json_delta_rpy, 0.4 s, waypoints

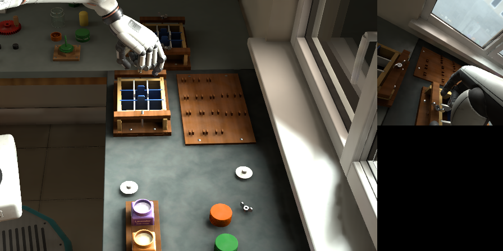R 601 229 75, -2 1 -100, 86 -51 -2, 43, tips 20 25 167, 20 116 172, 9 62 105, -14 57 94, -31 56 84. Base. Camera 273 -1226 1131, 25 72 -65, 96 -28 5

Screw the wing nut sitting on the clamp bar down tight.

{"arm": {"position": {"x": 4.0, "y": -3.2, "z": 14.7}, "rotation": {"roll": -0.4, "pitch": -0.3, "yaw": 11.8}, "grip": 0.28, "thumb": {"thumb_x": 0.4, "thumb_y": -0.1, "thumb_z": 0.1}, "index": {"index_x": 1.0, "index_y": -7.2, "index_z": -2.6}, "middle": {"middle_x": 0.0, "middle_y": 0.0, "middle_z": 0.1}, "ring": {"ring_x": -0.1, "ring_y": 0.0, "ring_z": 0.0}, "little": {"little_x": 0.3, "little_y": -0.1, "little_z": 0.0}}, "base": {"forward": 0.5, "left": 0.0, "turn_left": 0.0}}
